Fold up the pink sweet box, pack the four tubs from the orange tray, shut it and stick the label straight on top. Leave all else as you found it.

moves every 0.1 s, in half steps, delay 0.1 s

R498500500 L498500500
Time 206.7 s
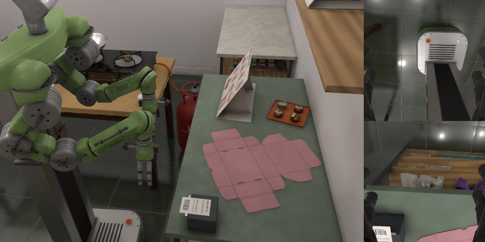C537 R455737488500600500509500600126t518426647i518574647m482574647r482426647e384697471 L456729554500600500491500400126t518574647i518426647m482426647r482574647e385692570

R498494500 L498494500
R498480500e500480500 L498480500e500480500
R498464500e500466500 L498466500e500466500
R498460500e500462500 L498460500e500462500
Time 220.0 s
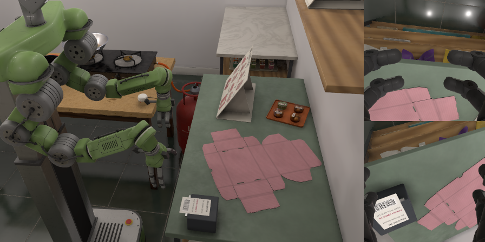C537 R472728477520595524528471592126t518426647i518574647m482574647r482426647e386690470 L471732561500600500509500600048t518532631i518468630m482468630r482532630e395684568

R462514450472478520500e508498500
R470508458478482516500e508496500
R478506468484486512500e506498500
R486504480490490508500e504500500
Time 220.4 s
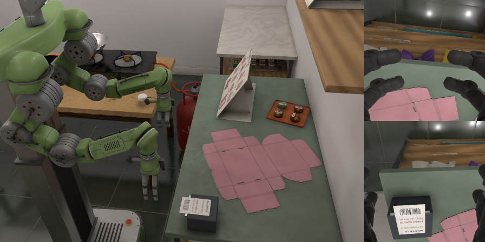C537 R464732465504600505514495599126t518426647i518574647m482574647r482426647e387690470 L471732561500600500509500600048t518532631i518468630m482468630r482532630e395684568

R492500492e502500500
hold
R496500500498500500500
hold
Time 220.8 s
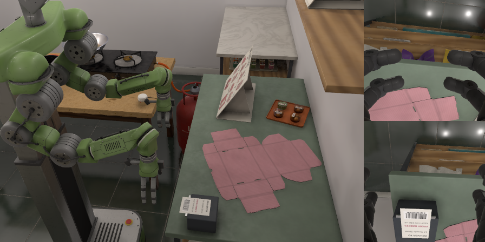C537 R462732462500600501509499600126t518426647i518574647m482574647r482426647e388690470 L471732561500600500509500600048t518532631i518468630m482468630r482532630e395684568

R498498500500500500500
B502500503
B511501511
R500500502 B523501524
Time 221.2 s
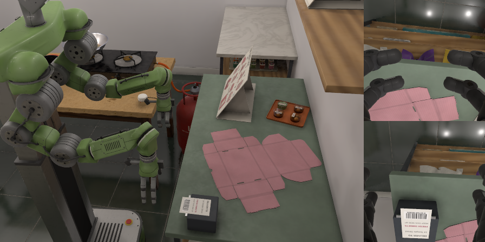C537 R462732462500600500509500600126t518426647i518574647m482574647r482426647e388690470 L471732562500600500509500600048t518532631i518468630m482468630r482532630e396684568

L506502502 B535502537
B544504546
B549505551
B551504553
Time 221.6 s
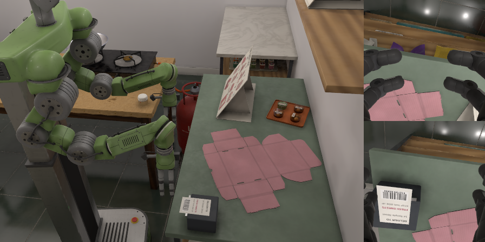C537 R481732472500600500499500600126t518426647i518574647m482574647r482426647e407690472 L479732572501600500499500600048t518532631i518468630m482468630r482532630e405684571

B548504551
B542504546
B533503536
B523502524
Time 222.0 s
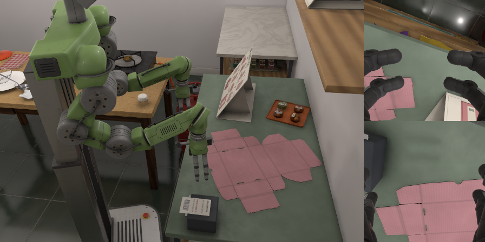C537 R510733492500600500483500599126t518426647i518574647m482574647r482426647e435690480 L493733590500600500483500599048t518532631i518468630m482468630r482532630e417684577

B510501511
hold
hold
hold
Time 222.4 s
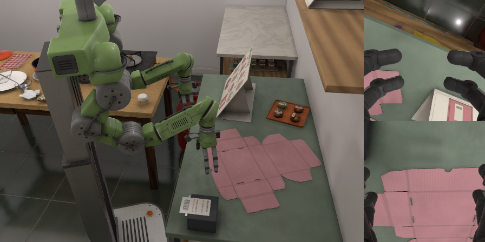C537 R516732498500600500479500598126t518426647i518574647m482574647r482426647e442690483 L495733596500600500479500598048t518532631i518468630m482468630r482532630e420684580

hold
hold
hold
hold
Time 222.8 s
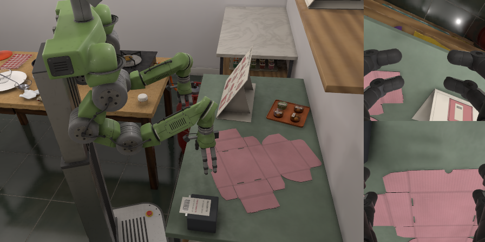C537 R515732498500600500479500598126t518426647i518574647m482574647r482426647e443690483 L495732595500600500479500598048t518532631i518468630m482468630r482532630e421684580

hold
L494498498500500500500
R503498499501500498500 L501498496501500498500
R547498492505500485500 L541500475500500487500
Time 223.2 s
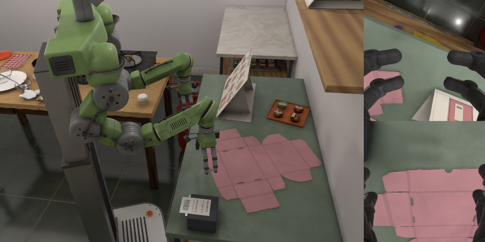C537 R515732498500600500479500598126t518426647i518574647m482574647r482426647e443690483 L495732596500600500479500598048t518532631i518468630m482468630r482532630e421684580

R597498485511498472500 L585504450500502475500
R624496481513498464500 L607506435499502470500
R627496477515498461500 L612504433498502468500
R624496479513498458500 L609504434498502466500
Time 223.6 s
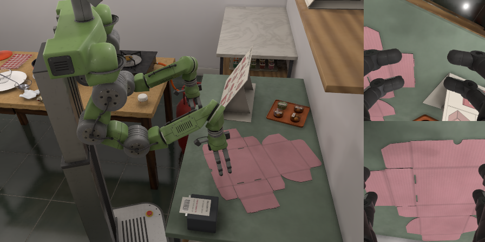C537 R533732496516598507478497598126t518426647i518574647m482574647r482426647e451695483 L510733587514599500480503598048t518532631i518468630m482468630r482532630e426688579

R622496480513500460500 L605502433499502464500
R614516492510500470500 L603502432499502464500
R607544507505500483500 L606506437498502466500
R604562516 L606526463500502475500
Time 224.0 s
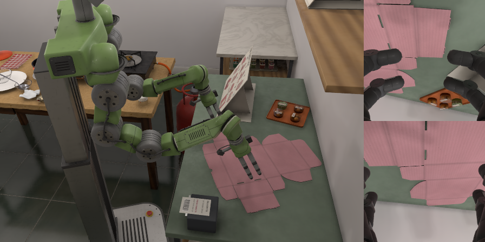C537 R561733492539591516476493597126t518426647i518574647m482574647r482426647e462699482 L535734572537593499482508598048t518532631i518468630m482468630r482532630e436692577

R600570521500500494500 L606550492499502485500
R588574520 L604566510
R574574517 L596570520
R548568513 L583572522
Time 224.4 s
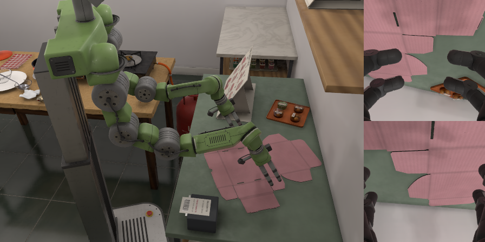C537 R583749496542589517475493597126t518426647i518574647m482574647r482426647e479697483 L559744568547588498485511598048t518532631i518468630m482468630r482532630e452693575

R523560507 L570572518
R505544504 L546568513
R497528501 L523562507
R494512500e504500501 L505546506e516518501
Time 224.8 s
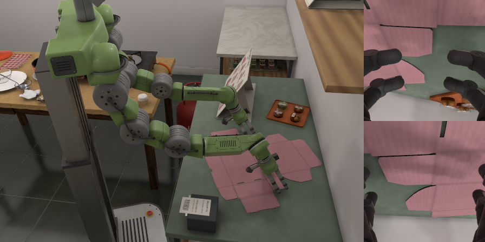C537 R590762498542589517476493597126t518426647i518574647m482574647r482426647e486696484 L575760572547588497485511598048t518532631i518468630m482468630r482532630e469689576

L497528503
R496504501 L496514501
L498504499
hold
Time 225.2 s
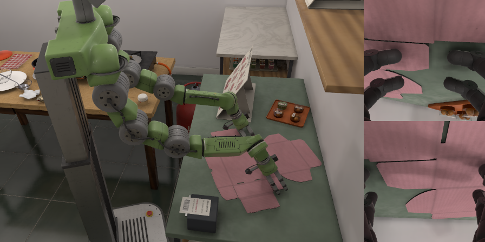C537 R590763498543589516475494597126t518425646i518574647m482574647r482426647e486696484 L576767572548588498485511598048t518532630i518468630m482468630r482532630e471692576

hold
R484500503 L483502495
R468498509t501501501 L469500492500498500500t500500501
R454498519 L457500503
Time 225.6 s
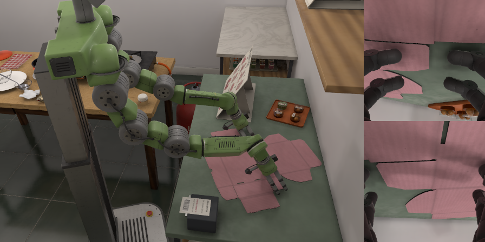C537 R589763498543589516476494597126t518425646i518574647m482574647r482426647e485696484 L575767572548588498485511598048t518532630i518468630m482468630r482532630e470693576

R447498529 L448500519
R446500531t501502500 L447502527
R450500530t501503501 L451502528
R452500531e462522507 L453502529e477508505
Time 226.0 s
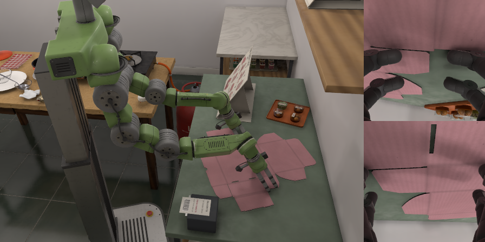C537 R579763503543589516476494597126t518424646i518574647m482574647r482426647e475701485 L565767574548588498484510598048t518532631i518468630m482468630r482532630e459698577

R455500530t501503501e480512504 L453502529e455520511
R453502529t501504501e463514505 L452502527
R451502528 L452502527t500501500
R451502528 L452502527
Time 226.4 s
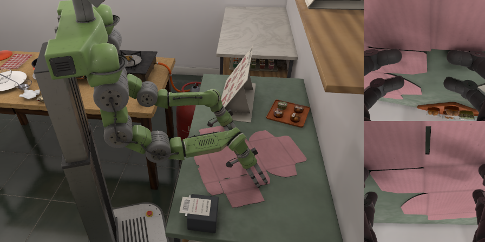C537 R570763509543589516475494597126t519425646i518574647m482574647r482426647e466705487 L556767580548588498484511598048t518532631i518468630m482468630r482532630e449703579

R452502527 L451502528
R454502527 L453502529
R453502529t500503501 L454502527
R453502529 L454502527
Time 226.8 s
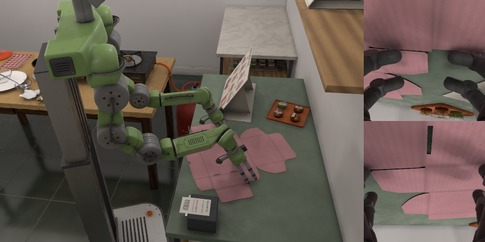C537 R559763515544589516476495597126t519426646i518574647m482574647r482426647e457707487 L546767586548588498484511598049t518532630i518468630m482468630r482532630e439705580

R454502527 L454502527
R452502527 L454502527
R456498526 L456498526
R477478512 L476480517
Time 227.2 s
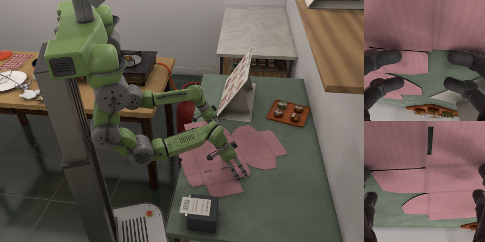C537 R550763520543589516476495597126t518426646i518574647m482574647r482426647e449708486 L536767592548588498484511598048t518532630i518468630m482468630r482532630e430707581

R497462497501500504500 L491458503502506501500
R499466491495502515500t500499500 L466452476517528507500
R489480494491502527500t500498500 L429456454533552515500
R483486495490500532500t500498499 L411458444540564519500
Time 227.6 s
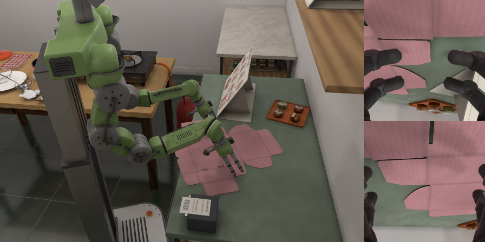C537 R547758521539591515477495597126t519428647i518574647m482574647r482426647e449707487 L530760592546589498493505600049t518532631i518468630m482468630r482532630e425706580

R481486494487500534500 L406460440540566519500
R481486494487502536500 L408474433539566515500
R482488496487502534500 L411492423537568510500
R479498502489500528500 L413508411534570505500
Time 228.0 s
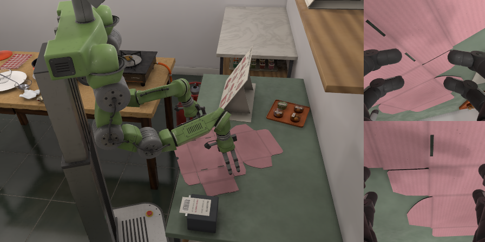C537 R542755520516599506478497598126t519427646i518574647m482574647r482426647e460701490 L510752579536593507541478589049t518532631i518468630m482468630r482532630e411704578

R470508509493500521500 L415518406534572500500
R462520519496500511500 L415522404532574498500
R459526525 L418524407530570497500
R472520516 L437540427521552498500
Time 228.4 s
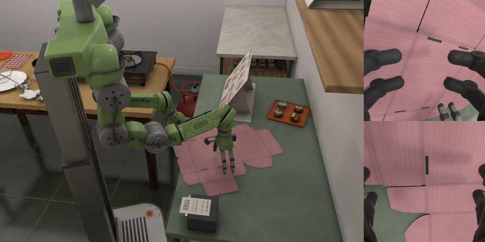C537 R536757522501600500479500598126t519426646i518574647m482574647r482426647e464698493 L492755560541591511578459547049t518532631i518468630m482468630r482532630e397703586

L460552456513532500500
L482536477506516500500
L494514492
R498498499
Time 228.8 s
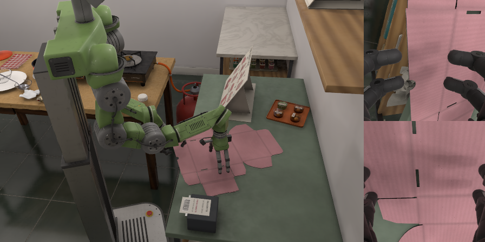C537 R532760524500600500479500598126t519426646i518574647m482574647r482426647e461699493 L483763549545589511587454519049t518532631i518468630m482468630r482532630e397703593

hold
R496502499e500490500 L496504499e500486500
R499520497e500488500 L497528495e505494497
R500538494e503508499 L502552492e505500497
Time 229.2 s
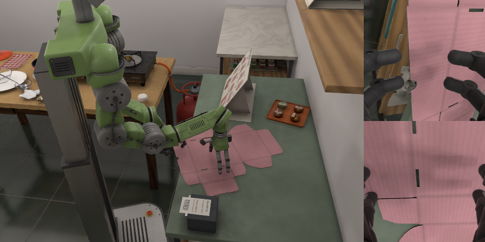C537 R532760524500600500479500598126t519426646i518574647m482574647r482426647e461698493 L483764549544589510587454519049t518532631i518468630m482468630r482532630e397702593

R500544494 L511542497
R501532498 L522514503
R496520499 L536500507
Rt499500501 L545492510
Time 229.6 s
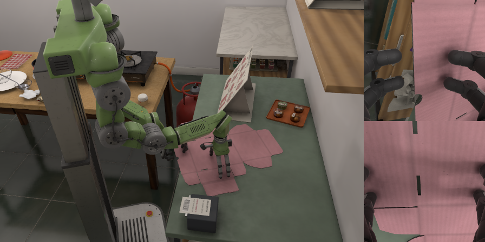C537 R533766523501600500479500598126t519426646i518575646m482575646r482425646e462699493 L485772549544589510587454519049t518532631i518468630m482468630r482532630e399703590

Rt499501501 L534472507
Re496504499 L515452500e501500496
Rt499501501i500499501r500502501 L512444502
Ri500498501m500499501 L522444503i500502500m500502500
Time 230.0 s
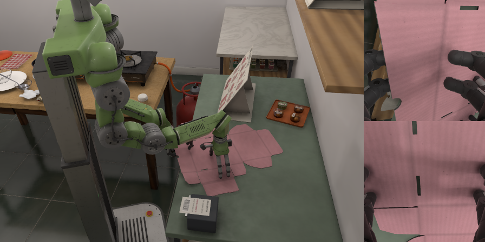C537 R533766523501600500479500598126t519425646i518575646m482575646r482425646e462699493 L491766550545589510587454519050t518532631i518466631m482466631r482532630e401704587

L534448505
Rt499502501r500502501 L544458508i500504499m500504499
Rm500499500 L551468510
L556478509i500506498m500506498
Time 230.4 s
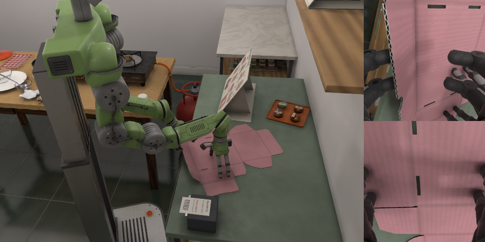C537 R533766523501600500479500598126t519425647i518575646m482574647r482425646e462699493 L498756551545589510587454519052t518533631i518465632m482465632r482532630e404703584

Rr500503501 L560490511
L560504511i500506498m500506498
Ri500498501 L554514509i500506498m500506498
Rm500498501 L540518506
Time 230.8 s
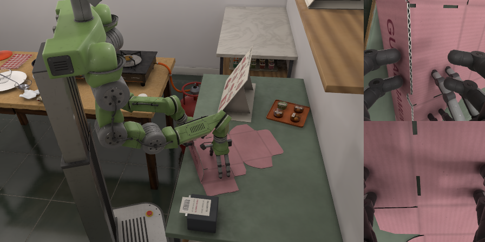C537 R533766523501600500480500598126t519425647i518575646m482575646r482425646e462699493 L509754554544589510587455519050t518533631i518467631m482466631r482532630e412704579

Rt498502500 L496504499t500499500m500505499
Ri500497501r500503501 L452490491
R494520498t498503500 L435500486499500502500i500500501
L435518486498500506500i500498501m500500501
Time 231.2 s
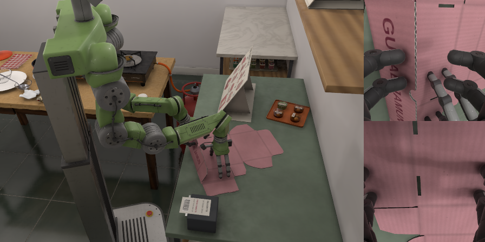C537 R533766523501600500480500598126t518425646i518575646m482575646r482426646e462699493 L509755554545589510587454519044t518532631i518472629m482472629r482532630e411704579

Rt499503501m500497501 L437530486499500508500i500497501m500499501
Rt499503502i500496502 L441532487499500508500i500497501m500497502
L464520493m500497501
L489508496m500497501
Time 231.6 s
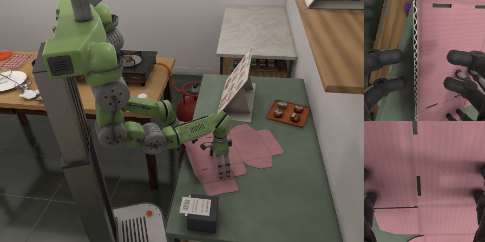C537 R533766523501600500480500598126t518425646i518575646m482575646r482425646e462699493 L495759551541591509589458520046t518532631i518469630m482471630r482532630e404703584

Rt499504502r500504502 Lm500498500
hold
Ri500496502 L502500501
hold
L504502501
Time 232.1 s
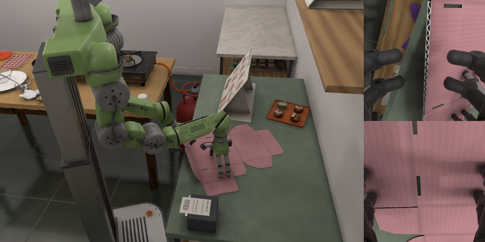C537 R533766523501600500480500598126t518425647i518575647m482574646r482426647e462699493 L493760550540591509589459520047t518532631i518468631m482468631r482532630e403703585

Ri500495501
Rm500497501
hold
Rt500505501i500495502m500497502 L503500499
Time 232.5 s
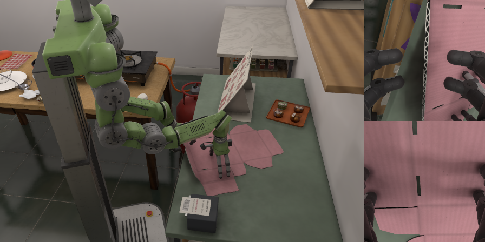C537 R533766523501600500480500598126t518425647i518575646m482574646r482425647e462699493 L494761551540591509589459520047t518532631i518468631m482468631r482532630e403703585

hold
Rt500507500i500491501m500492501r500507500 L504500501t500496500i500505500m500505500r500495501
Rt500512501i500487501m500487500r500512500 L505500504500502500500
R495508496t500514501i500486501r500513500 Lt500496500i500505500m500505500r500495500
R496488492t500515502i500484502m500485501r500515501 Lt500495500i500505500m500505500r500495500
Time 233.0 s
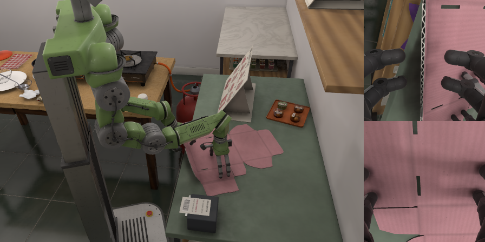C537 R533766523501600500479500598126t518428645i518571645m482571645r482429645e462699493 L494760551540591509589459519040t518528631i518472631m482472631r482528631e403703584

R499470489t500511501i500485501m500486501r500514501 L502500501i500505500m500505500r500495500
R501454490t500507500i500487500m500487500r500513500 Lt500497500i500505500m500505500r500495500
R498450487i500488500m500488500r500513500 Lt500498500i500505500m500505500r500495500
R497452484501502503500t500504500i500488498m500488499r500512498 Lt500498500i500505500m500505500r500495500
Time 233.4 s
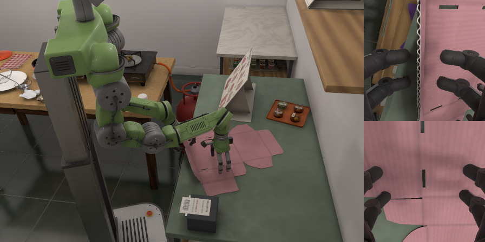C537 R533759521500600500479500598094t518443647i518553646m482553646r482447646e461698492 L495761551540591509589459519030t518524631i518478631m482477631r482523631e403703584

R497462478503502505500t500506500i500488493m500487493r500513492 Lt500497500i500505500m500505500r500495500
R492476466506500508500t500509500i500487488m500487489r500513487 Lt500496500i500505500m500505500r500495500
R488482458509500511500t500510499i500489486m500489486r500509489 Lt500496500i500505500m500505500r500495500
R485482455510502514500t500510495i500496493m500496493 Lt500496500i500505500m500505500r500495500
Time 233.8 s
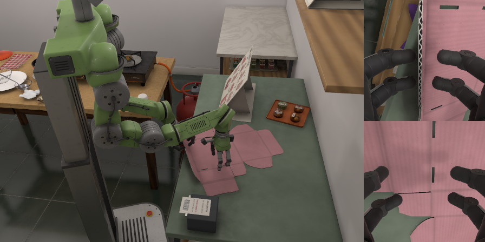C537 R532752515496600504480495598069t518451647i518536638m482536638r482465637e461695490 L495761551540591509589459519021t518520631i518484631m482483631r482517631e403703584

R485482455511502512500t500510492i500498496m500498495r500502496 Lt500496500i500505500m500505500r500495500
R485484455511500512500t500510488 Lt500496500i500505500m500505500r500495500
R485482455510500514500t500505493m500499498 Lt500496500i500505500m500505500r500495500
R485482455508500513500t500503495i500500499 L498500499t500495500i500505500m500505500r500495500
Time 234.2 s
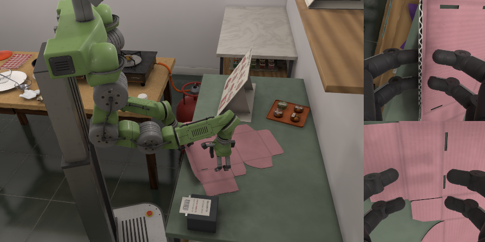C537 R529748506487598513481485597051t518465636i518532631m482532631r482468631e461692486 L495761551540591509589459519010t518515631i518489631m482489631r482511631e403703584

R482486458510502514500t500502496 Lt500495500i500505500m500505500r500495500
R472490468517504514500t500505499i500494498m500494498r500506498 Lt500495500i500505500m500505500r500495500
R462494475520504515500t500510499i500485494m500485494r500515494 Lt500495499i500500499m500500499r500500499
R454498479522504517500t500500499i500501500m500501500r500499500 Lt500495500r500500499
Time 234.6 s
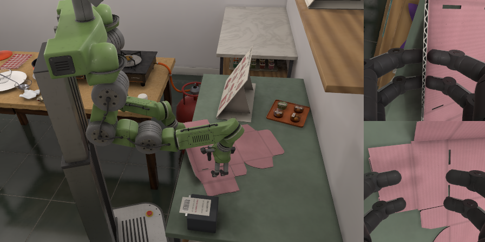C537 R524745498478595523485473595045t518469633i518529630m482529630r482471630e461688482 L495761551540591509589459519001t518510631i518493632m482493632r482508632e403703584

R454498481522506517500 L506498500498500508500t500497498i500507496m500507496r500493496
R455498482522506517500t500495498 L522498503496500520500t500493494i500517490m500517490r500484490
R465498485517504514500 L534496505495500528500t500488489i500525482m500525482r500477483
R483500493508502507500 L537494503495500530500t500486489i500525481m500525481r500475481
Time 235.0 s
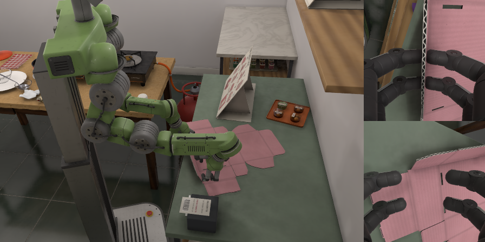C537 R514745494468586539493457590047t518468631i518531630m482531630r482469630e458685479 L498760551531595507593468520000t518508630i518494630m482493630r482508630e407703582

R486506498505500506500 L537496503493500529500
R472518497506500508500 L536496505492500531500
R464526495506502508500 L530498505495500530500
R466530495506504506500 L520504504495500528500
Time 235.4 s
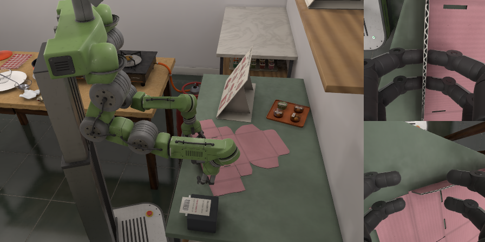C537 R509747493464583544496452588048t518468630i518532630m482532630r482468630e456685478 L505760552509600502597491521000t518507630i518494631m482494631r482508631e424701575

R475536498508502502500 L510506503495500522500
R487544502506502495500 L501508503
R498544506503500490500
R504540508504500489500
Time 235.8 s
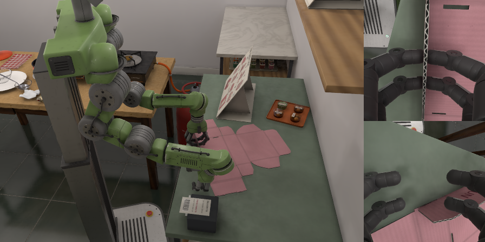C537 R505756493465581548498448585048t518468630i518532630m482532630r482468630e453689478 L507760552497600499598503520000t518507630i518494630m482494630r482508631e435698573

R505528506502500488500
hold
hold
hold
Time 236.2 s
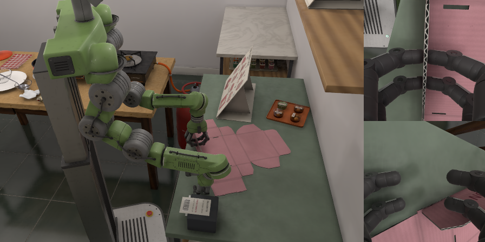C537 R506761494470582549494447585048t518468630i518532630m482532630r482468630e451694478 L507760552497600499598503520000t518507630i518494630m482494631r482508631e435698573

hold
R499500502
R501500503
R501500503
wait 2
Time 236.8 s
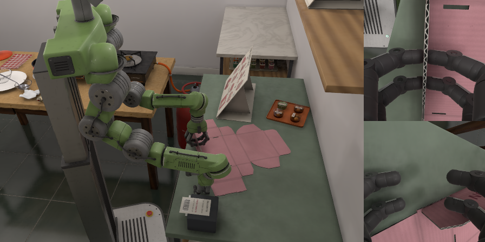C537 R506761494470582549494447585048t518468630i518532630m482532630r482468630e451694478 L507760552497600499598503520000t518507630i518494630m482494631r482508631e435698573

R517504512502502492500 Li500524482m500524482r500475480
R537506522504502487500
R549504524503500490500
R552502523
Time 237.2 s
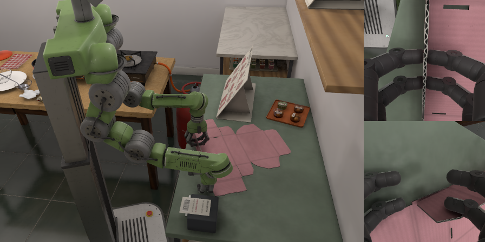C537 R512762497475582551492446584048t518468630i518532630m482532630r482468630e452696478 L507760552497600499598503520000t518507630i518494630m482494631r482508631e435698573

R549500530499502497500
R542498539499502497500
R528498551499500497500
R513500557496500499500m500501501
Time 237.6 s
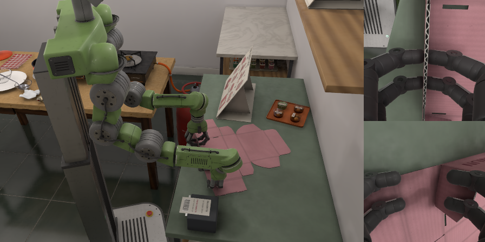C537 R522762504476583551491446584048t518468630i518532630m482532630r482468630e461696479 L508760552497600499598503521000t518507630i518494630m482494630r482508631e435698573

R504500560494500498500
R495502561494500498500 Lr500474479
R491502556494500498500i500503502
R490500539
